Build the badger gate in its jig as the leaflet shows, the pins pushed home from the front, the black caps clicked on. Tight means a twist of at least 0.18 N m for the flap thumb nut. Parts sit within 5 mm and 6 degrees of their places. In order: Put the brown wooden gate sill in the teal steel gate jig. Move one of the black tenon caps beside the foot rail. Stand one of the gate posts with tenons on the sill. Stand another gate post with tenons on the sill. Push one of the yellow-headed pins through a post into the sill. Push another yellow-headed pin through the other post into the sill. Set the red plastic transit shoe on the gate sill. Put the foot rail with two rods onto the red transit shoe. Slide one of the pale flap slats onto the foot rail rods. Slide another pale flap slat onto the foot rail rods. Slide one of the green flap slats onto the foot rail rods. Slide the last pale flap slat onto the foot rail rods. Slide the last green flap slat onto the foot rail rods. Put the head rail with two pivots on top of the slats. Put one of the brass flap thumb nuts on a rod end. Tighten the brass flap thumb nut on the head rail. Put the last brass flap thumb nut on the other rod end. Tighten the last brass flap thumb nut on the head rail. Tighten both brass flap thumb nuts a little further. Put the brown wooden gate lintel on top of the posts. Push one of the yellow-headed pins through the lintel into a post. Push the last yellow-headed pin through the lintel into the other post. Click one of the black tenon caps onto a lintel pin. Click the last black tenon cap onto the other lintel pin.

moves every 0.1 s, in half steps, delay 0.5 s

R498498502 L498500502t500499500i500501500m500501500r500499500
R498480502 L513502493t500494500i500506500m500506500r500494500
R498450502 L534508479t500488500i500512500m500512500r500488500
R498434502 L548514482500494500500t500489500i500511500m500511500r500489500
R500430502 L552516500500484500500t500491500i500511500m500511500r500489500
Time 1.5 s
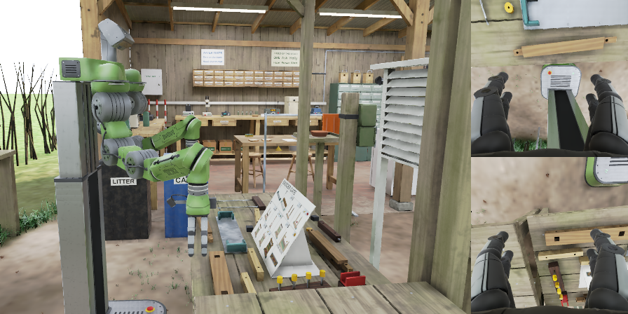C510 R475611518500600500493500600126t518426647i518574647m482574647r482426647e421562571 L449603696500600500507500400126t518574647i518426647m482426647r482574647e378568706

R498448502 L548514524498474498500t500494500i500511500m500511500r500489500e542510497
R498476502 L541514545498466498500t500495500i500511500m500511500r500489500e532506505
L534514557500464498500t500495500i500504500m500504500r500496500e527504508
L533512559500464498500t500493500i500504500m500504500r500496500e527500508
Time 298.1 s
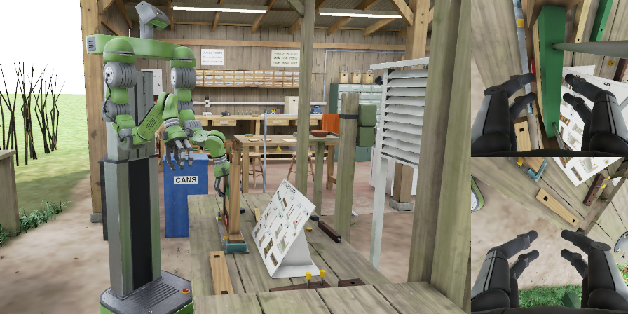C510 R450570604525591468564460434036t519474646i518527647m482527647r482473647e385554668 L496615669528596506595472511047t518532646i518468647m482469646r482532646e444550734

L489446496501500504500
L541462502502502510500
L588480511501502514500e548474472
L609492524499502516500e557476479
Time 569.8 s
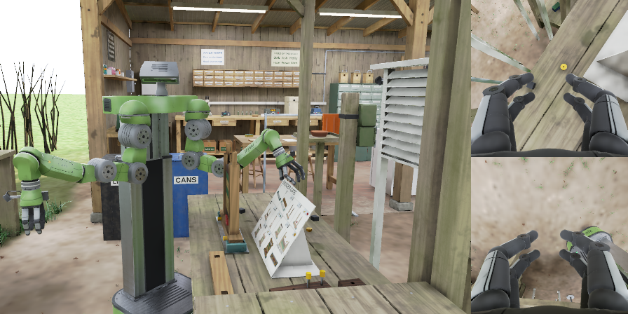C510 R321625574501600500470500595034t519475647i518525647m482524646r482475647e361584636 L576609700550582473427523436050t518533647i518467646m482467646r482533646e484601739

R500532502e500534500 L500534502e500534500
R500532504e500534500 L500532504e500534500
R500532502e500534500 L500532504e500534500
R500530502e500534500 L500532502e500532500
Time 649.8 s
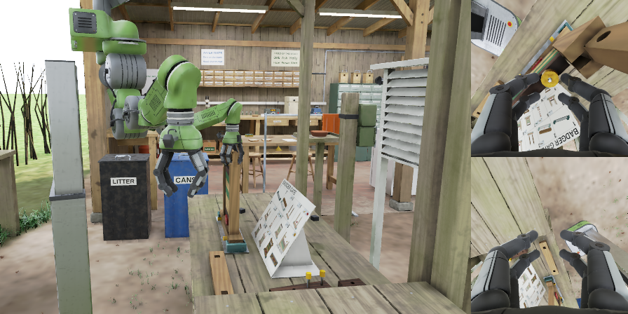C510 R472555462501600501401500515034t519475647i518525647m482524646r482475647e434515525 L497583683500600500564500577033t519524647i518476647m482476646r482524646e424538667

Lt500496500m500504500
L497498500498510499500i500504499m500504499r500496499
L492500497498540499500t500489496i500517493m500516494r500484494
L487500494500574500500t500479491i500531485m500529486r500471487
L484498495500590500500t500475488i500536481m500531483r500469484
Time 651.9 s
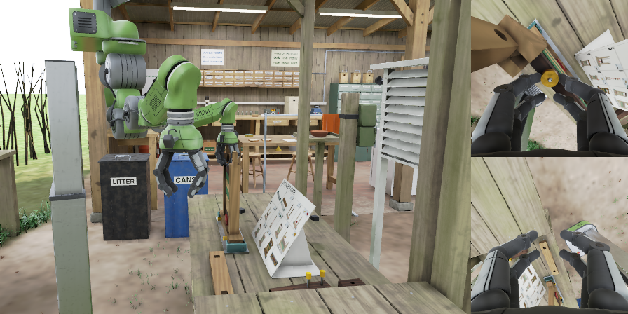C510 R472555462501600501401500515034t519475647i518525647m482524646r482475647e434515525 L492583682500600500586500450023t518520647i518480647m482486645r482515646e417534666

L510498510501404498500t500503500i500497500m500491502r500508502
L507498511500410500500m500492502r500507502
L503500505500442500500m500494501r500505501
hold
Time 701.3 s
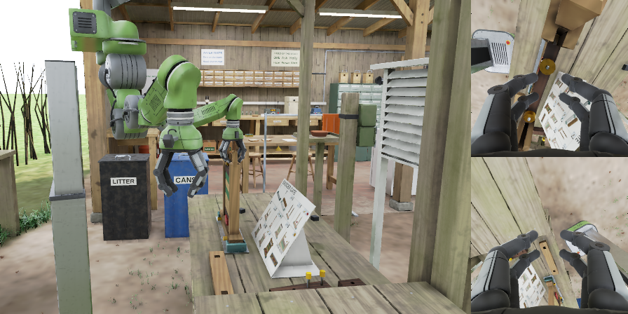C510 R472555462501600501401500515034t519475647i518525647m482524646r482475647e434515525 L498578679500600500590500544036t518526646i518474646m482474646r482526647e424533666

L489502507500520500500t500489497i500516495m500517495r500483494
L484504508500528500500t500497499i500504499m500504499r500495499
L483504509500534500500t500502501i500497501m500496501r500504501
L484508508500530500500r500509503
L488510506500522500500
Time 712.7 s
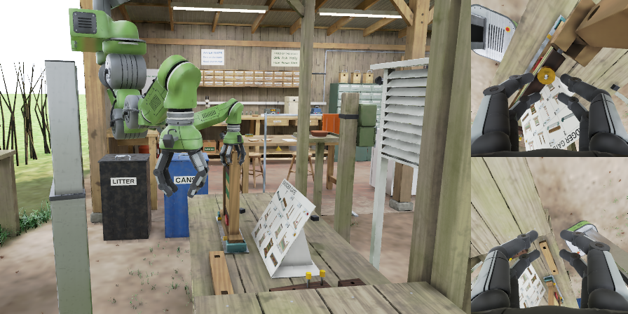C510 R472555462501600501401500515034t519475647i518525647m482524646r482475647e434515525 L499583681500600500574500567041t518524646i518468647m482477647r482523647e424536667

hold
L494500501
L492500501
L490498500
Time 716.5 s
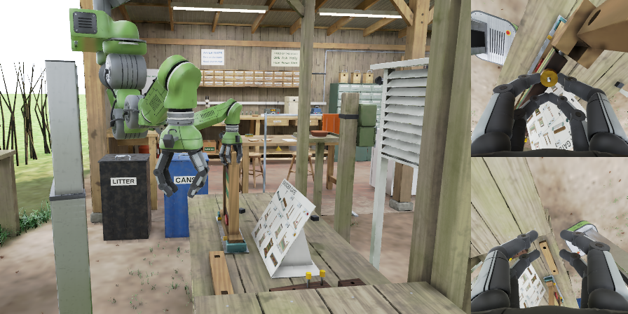C510 R472555462501600501401500515034t519475647i518525647m482524646r482475647e434515525 L497583681500600500579500561020t519517646i518481646m482495645r482503646e423537666

hold
L494498501502506501500
L494498501502514501500
L493496499500522500500
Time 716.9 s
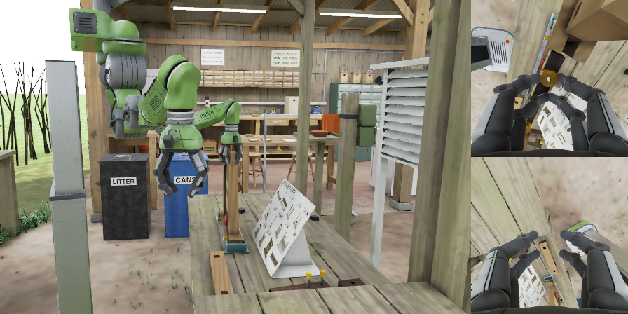C510 R472555462501600501401500515034t519475647i518525647m482524646r482475647e434515525 L496583680500600500589500546020t520517646i518481646m482495645r482503646e422536666

L493496499500526500500
L493496499500522500500
L494496501500518500500
hold
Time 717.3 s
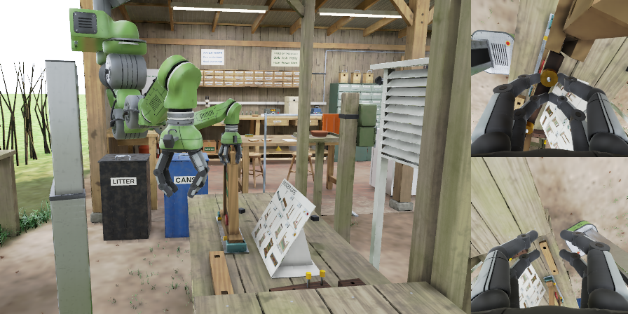C510 R472555462501600501401500515034t519475647i518525647m482524646r482475647e434515525 L496583680500600500590500543020t520517646i518481646m482495645r482503646e422536666

hold
L494502511t500482489i500529480m500544464
hold
Lt500508506i500492507m500502501r500501501
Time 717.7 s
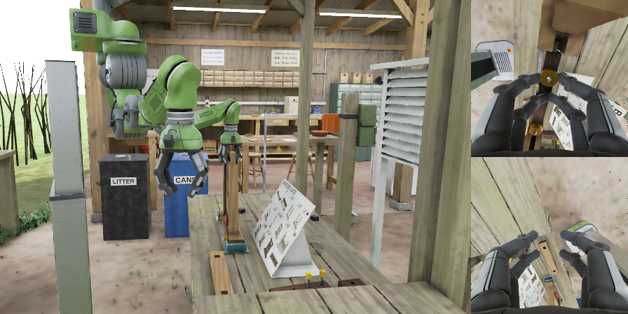C510 R472555462501600501401500515034t519475647i518525647m482524646r482475647e434515525 L495583680500600500596500528020t520517646i518481646m482495645r482503646e421536666

Li500493507
Lt501505504i500493506
Lt501499502i500497504
Lt500499501i500498502m500500499r500500499
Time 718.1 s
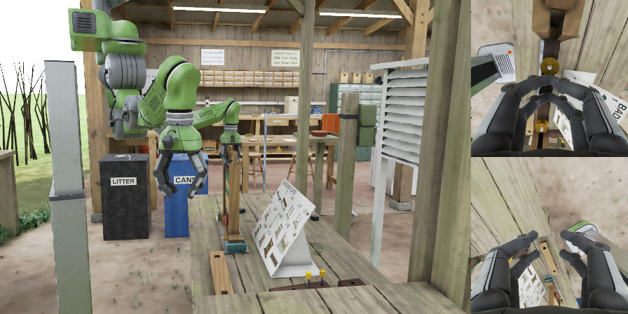C510 R472556461501600501401500516034t519475647i518525647m482524646r482475647e434515525 L495583678500600500597500524000t518504640i518498639m482494645r482503646e421536666

Lt500506500i500489502m500491499r500509499
Lt500514499i500481501m500486499r500514499
Lt500518500i500475501m500484500r500516500
Lt500510500i500479500m500488500
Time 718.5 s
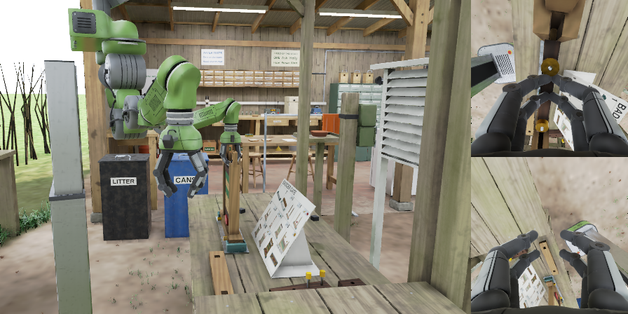C510 R472555461501600501401500515034t519475647i518525647m482524646r482475647e434515525 L495582679500600500597500524000t518510646i518494645m482493648r482506648e421535666

Lt500503500i500491500m500494500
Lt500499500i500503500
L500498497500488500500t500498500i500507500
L502498501500466500500i500506500
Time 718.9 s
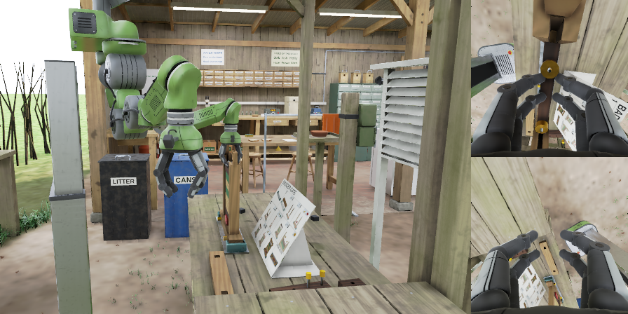C510 R472555462501600501401500515034t519475647i518525647m482524646r482475647e434515525 L495583680500600500597500524022t518520646i518481647m482484646r482516647e421535666

L502498504501466498500
hold
L499498502498496499500i500501500
hold
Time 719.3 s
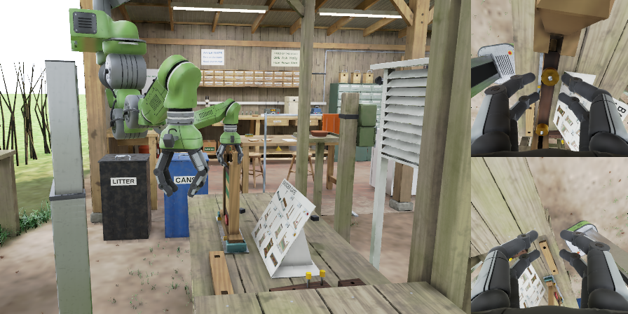C510 R472555462501600501401500515034t519475647i518525647m482524646r482475647e434515525 L495583680500600500597500525039t518526646i518471647m482476647r482524647e421536666

L497498500500500500500
L496500502
L495500506
L495498509
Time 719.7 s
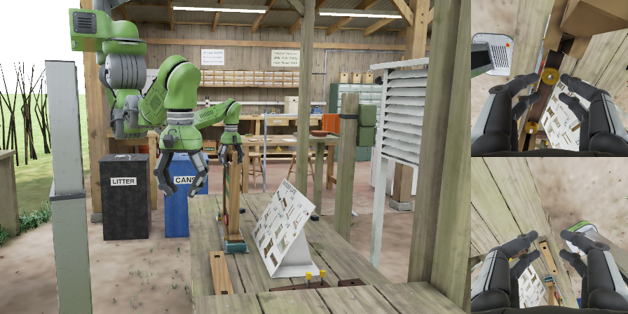C510 R472555462501600501401500515034t519475647i518525647m482524646r482475647e434515525 L496583680500600500591500542033t518524646i518475647m482476647r482524647e421536666

hold
hold
L497500500
Lr500499500
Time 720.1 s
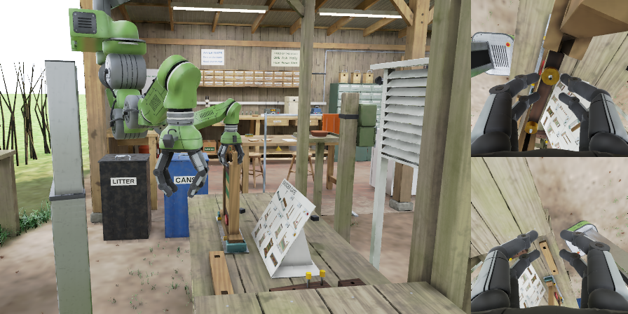C510 R472555462501600501401500515034t519475647i518525647m482524646r482475647e434515525 L496583680500600500591500542033t518524646i518475647m482476647r482524647e422536666

Lt500495500i500505500m500505500r500494500
hold
Lt500495500i500505500m500505500r500494500
Lt500495500i500502500m500505500r500494500
Lt500501500i500500499m500505500r500494500
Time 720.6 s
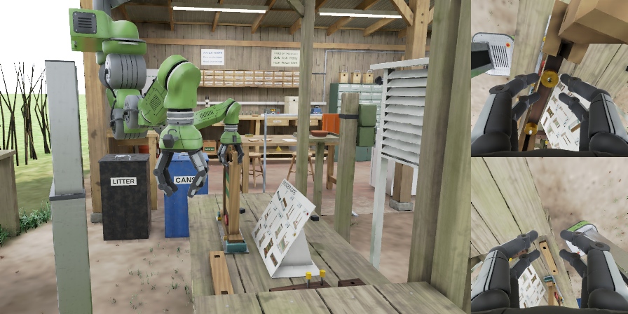C510 R472555462501600501401500515034t519475647i518525647m482524646r482475647e434515525 L496583681500600500591500542033t518524646i518475647m482476647r482524647e422536666

Lt500501500m500505500r500494500
Lm500505500r500494500
Lm500505500r500494499
Li500499501m500505500r500494500
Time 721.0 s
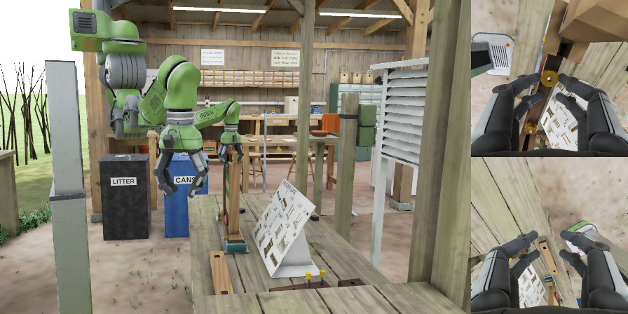C510 R472555462501600501401500515034t519475647i518525647m482524646r482475647e434515525 L496583681500600500591500542025t518520647i518479647m482481647r482518647e422536666

Lm500505500r500494500
Lm500505500
Lm500505500
Lt500491497i500512496m500511495r500488494
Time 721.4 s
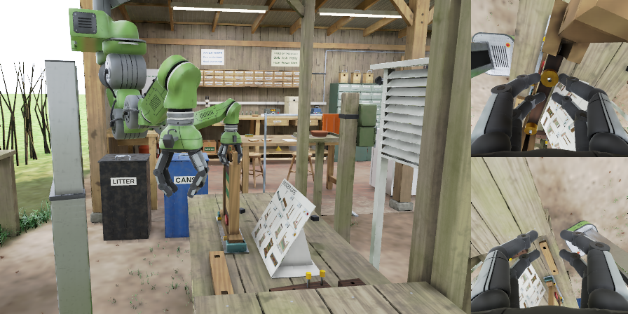C510 R472555462501600501401500515034t519475647i518525647m482524646r482475647e434515525 L496583681500600500591500542026t518521647i518479646m482487647r482511647e422536666

Lt500478490i500531486m500528482r500471481
Lt500468482i500544473m500541467r500458465
Lt500467481i500546470m500542465r500456462
Li500545471r500457463
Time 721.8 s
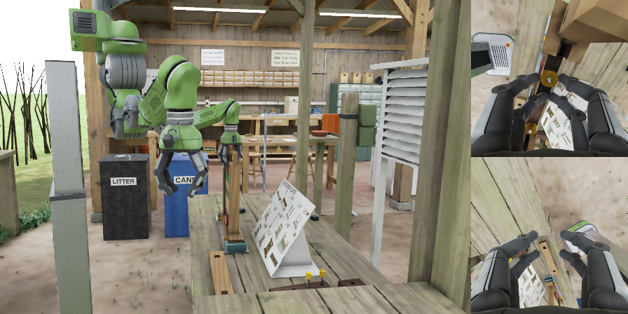C510 R472555462501600501401500515034t519475647i518525647m482524646r482475647e434515525 L496583681500600500591500542027t518521647i518477647m482492647r482506647e422536666

hold
hold
hold
hold
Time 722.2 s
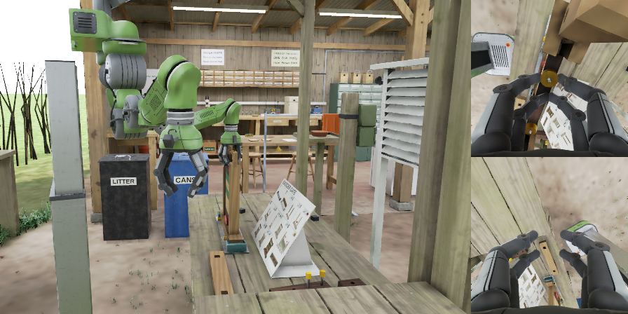C510 R472555462501600501401500515034t519475647i518525647m482524646r482475647e434515525 L496583681500600500591500542020t519517645i518481646m482495645r482504646e422536666

L497496500
L497494500
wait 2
L496496502500508500500
L494496501500514500500
L494496501500520500500
L493496499500526500500
L493496499500524500500
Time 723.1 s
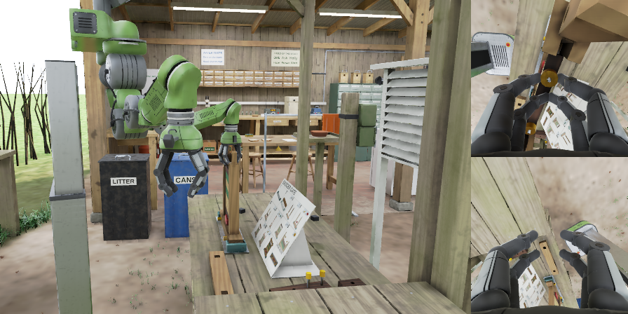C510 R472555462501600501401500515034t519475647i518525647m482524646r482475647e434515525 L496583681500600500591500542020t519517645i518481646m482494645r482503646e421536666

L494496501501518498500
L494496501
L496496499500504500500
Lt499481489i500529480m500541468r500458465
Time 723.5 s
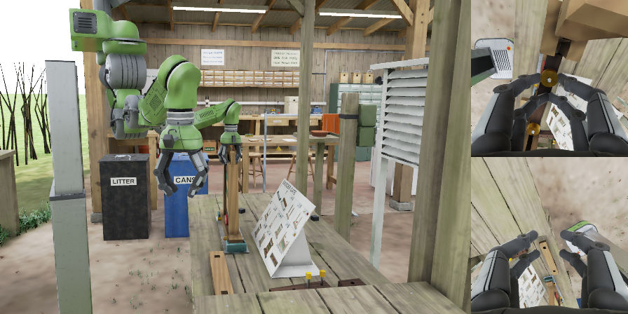C510 R472555462501600501401500515034t519475647i518525647m482524646r482475647e434515525 L495583681500600499595500532020t519517645i518481646m482494645r482503646e421536666

Lt499490495i500523485m500536473r500461471
Lt499492497i500520488m500534477r500464475
Lt499499500i500512494m500523485r500476484
Lt499512504i500494502m500500497r500500496
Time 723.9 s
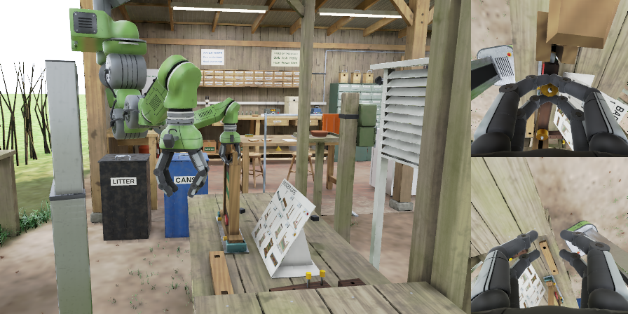C510 R472555462501600501401500515034t519475647i518525647m482524646r482475647e434515525 L495582682501600500598499522000t519502639i518495641m482495645r482504646e420536666

Lt499521506i500481505m500483501r500518500
Lt499522506i500478506m500482502r500519501
Lt499517504i500480505
Lr500508501
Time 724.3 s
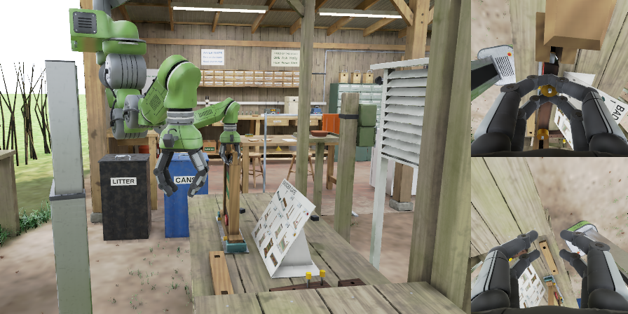C510 R472555462501600501401500515034t519475647i518525647m482524646r482475647e434515525 L495582682501600500598499521000t519502640i518496641m482494645r482504646e421535667

Lt500501500i500498500m500497500
L496500505500498500500t500497499i500502499
L496500505500486500500t500496499i500503499m500499500
L500498503500476500500
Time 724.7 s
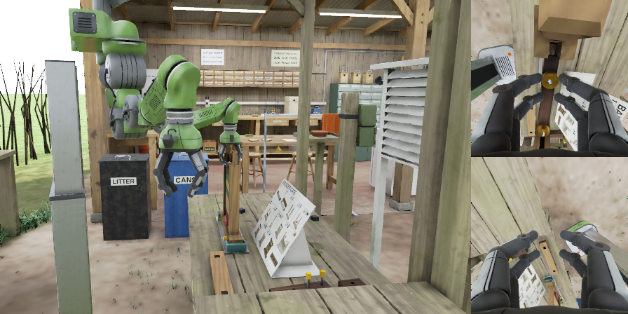C510 R472555462501600501401500515034t519475647i518525647m482524646r482475647e434515525 L495583681500600500598500521030t519524646i518478646m482480646r482519646e421536666

L502498501500484500500i500502500
L498498499500494500500
hold
hold
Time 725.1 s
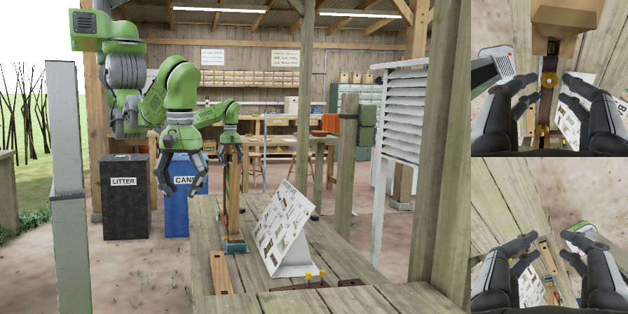C510 R472555462501600501401500515034t519475647i518525647m482524646r482475647e434515525 L495583681500600500597500523037t518526647i518473647m482476646r482524646e421536666

hold
hold
L498500503
hold
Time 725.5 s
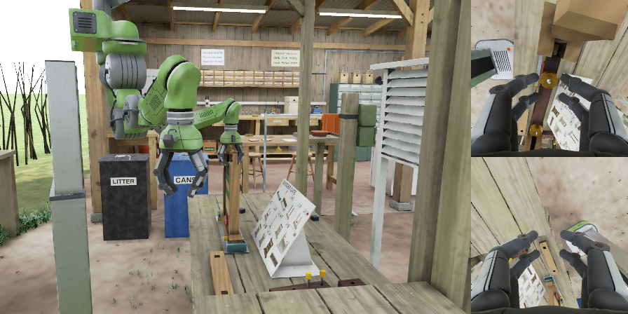C510 R472555462501600501401500515034t519475647i518525647m482524646r482475647e434515525 L495583681500600500594500533033t518525646i518475647m482476646r482524646e421536666

L497500500
hold
hold
hold
L498500499
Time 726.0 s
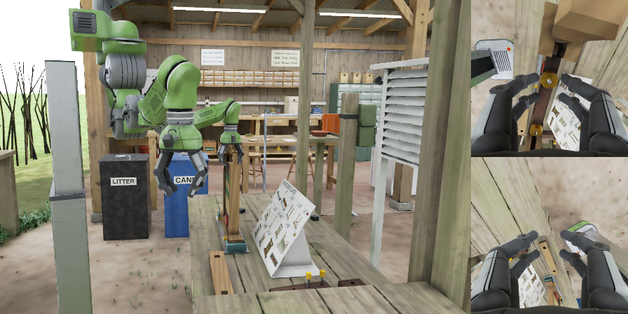C510 R472555462501600501401500515034t519475647i518525647m482524646r482475647e434515525 L495583681500600500594500533033t518525646i518476647m482476646r482524646e421536666

L500500497
L500498497
hold
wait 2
Lt500496500i500505500m500505500r500496500
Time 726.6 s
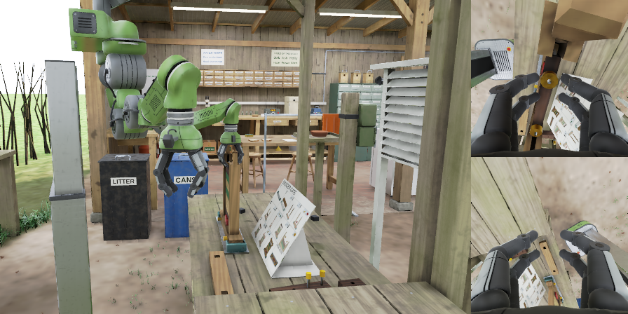C510 R472555462501600501401500515034t519475647i518525647m482524646r482475647e434515525 L495583681500600500594500533033t518525646i518476647m482476646r482524646e421536666

hold
Lt500496500i500505500r500496500
Lt500496500i500500499m500505500r500496500
Lt500498500m500505500r500496500
Lt500501500r500496500
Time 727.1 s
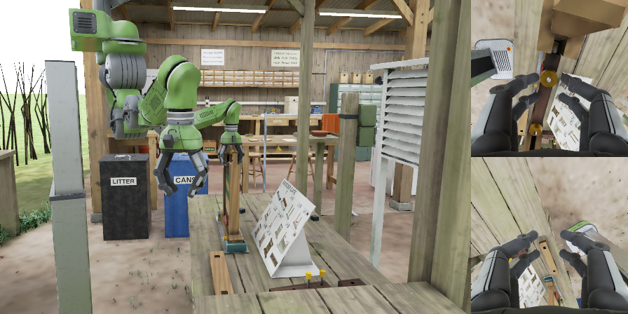C510 R472555462501600501401500515034t519475647i518525647m482524646r482475647e434515525 L496583680500600500594500533033t518525646i518476647m482476646r482524646e422536666

Lm500505500r500496500
Li500499500m500505500r500496500
Lm500505500r500496500
Lm500505500r500496500
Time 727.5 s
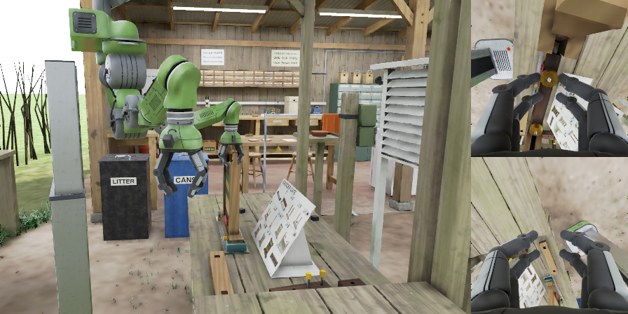C510 R472555462501600501401500515034t519475647i518525647m482524646r482475647e434515525 L496583680500600500594500533026t518520647i518478647m482482646r482519646e422536666

Lm500505500r500495500
Lm500505500r500495500
Lm500505500r500495500
Lr500495500
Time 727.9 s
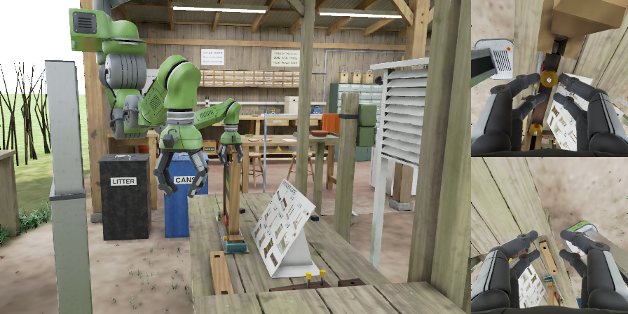C510 R472555462501600501401500515034t519475647i518525647m482524646r482475647e434515525 L496583680500600500594500533028t518521647i518477646m482488647r482514646e422536666

Lt500494498i500508498m500509496r500492496
Lt500480492i500528489m500527483r500474484
Lt500500501i500499501m500502500r500497500
Lt500489496i500517494m500519490r500482491
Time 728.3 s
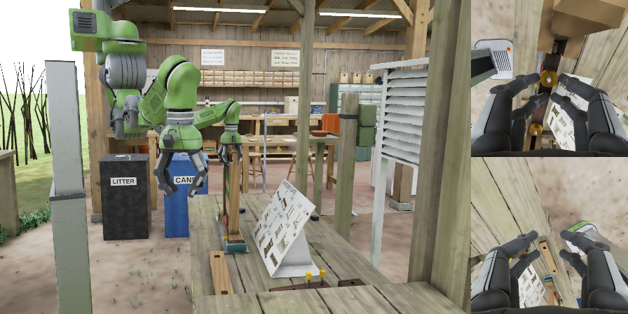C510 R472555462501600501401500515034t519475647i518525647m482524646r482475647e434515525 L496583680500600500594500533029t518521647i518477646m482493647r482509647e422536666

Lt500476489i500534483m500535476r500466477
Lt500467481i500545471m500544462r500456463
hold
Lt500468481i500545471m500544462r500456463
Lt500469482i500544472
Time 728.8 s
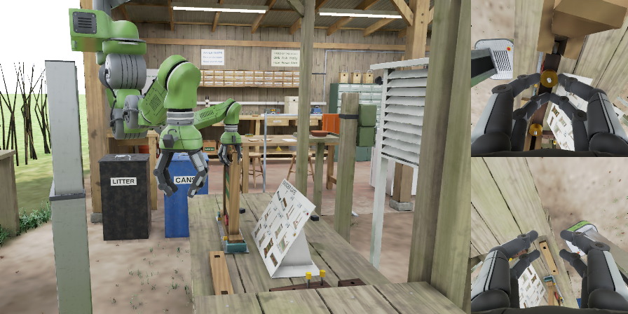C510 R472555462501600501401500515034t519475647i518525647m482524646r482475647e434515525 L496583680500600500594500533024t518519646i518479646m482495647r482507647e422536666

Lt500472484i500539475r500456464
hold
hold
Lt500485493i500522490m500526485r500474485
Lt499500500i500501500m500501500r500499500
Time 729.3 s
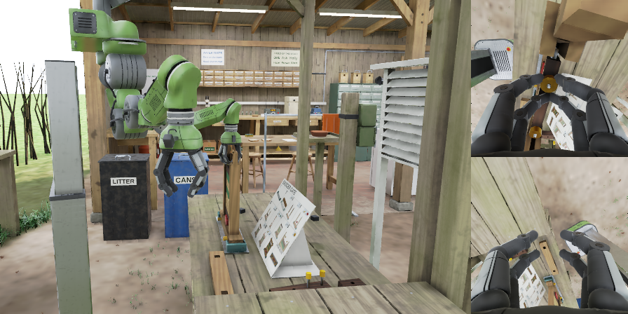C510 R472555462501600501401500515034t519475647i518525647m482524646r482475647e434515525 L496583681500600500594500533013t518514644i518485644m482497646r482505646e422536666

Lt500501500i500499500m500499500r500501500
Lt500501500m500499500r500501500
Lt500501499i500499499m500499499r500501499
Lt500501499i500499499m500498499r500501499
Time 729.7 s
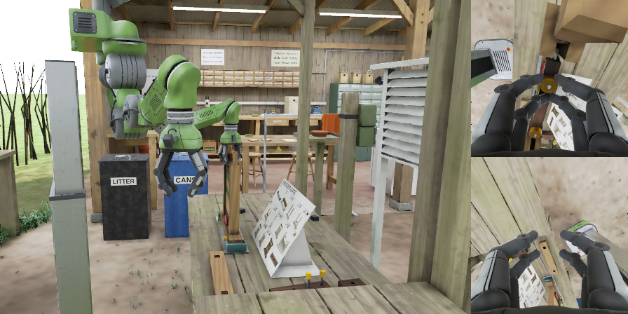C510 R472555462501600501401500515034t519475647i518525647m482524646r482475647e434515525 L496583681500600500594500533013t519514644i518485644m482497646r482505646e421536666

Lt500508501i500492501m500489500r500511500
Lt500511501i500490501m500483500r500515500
Lt500510502i500490502m500485501
Lt500503501i500497501r500508500
